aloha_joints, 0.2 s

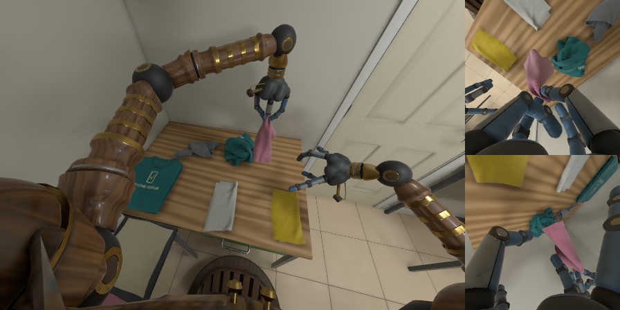R joints 91 63 -96 129 88 -53 -29, 583 -224 1029, 41 71 -58, 29 50 82, 59, tips 0 -40 179, 146 0 158, 0 39 179, -146 0 157. L joints 17 96 -80 84 95 -100 -25, 713 -34 1177, 0 0 -100, 5 100 0, 6, tips 0 9 178, -26 0 114, -8 -17 179, -55 0 179. Torso joints 352. Base. Head 11 49. Camera 114 11 1594, 64 12 -76, 18 -98 0
[0.291, 1.677, -1.398, 1.458, 1.659, -1.753, -0.437, 0.03, 0.000, 0.009, 0.178, -0.026, 0.000, 0.114, -0.008, -0.017, 0.179, -0.055, 0.000, 0.179, 1.583, 1.093, -1.670, 2.256, 1.545, -0.922, -0.497, 0.30, 0.000, -0.040, 0.179, 0.146, 0.000, 0.158, 0.000, 0.039, 0.179, -0.146, 0.000, 0.157, 0.352, 0.000, 0.000, 0.000, 0.184, 0.855]

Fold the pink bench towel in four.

[0.291, 1.677, -1.397, 1.463, 1.655, -1.751, -0.435, 0.00, 0.000, 0.001, 0.173, -0.026, 0.000, 0.114, 0.000, -0.006, 0.174, -0.055, 0.000, 0.179, 1.588, 1.089, -1.673, 2.262, 1.536, -0.917, -0.493, 0.31, 0.000, -0.039, 0.179, 0.145, 0.000, 0.158, 0.000, 0.039, 0.179, -0.146, 0.000, 0.158, 0.353, 0.000, 0.000, 0.000, 0.184, 0.855]
